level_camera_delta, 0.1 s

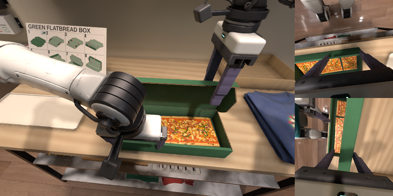R 186 254 285, 0 100 -2, 9 2 100, 76. L -34 384 188, 2 97 22, -100 0 8, 128. Base. Head 5 45. Camera 456, 0 71 71, 100 0 0

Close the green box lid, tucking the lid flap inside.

R497507468484500502499 L500509499498500500501 B500500500
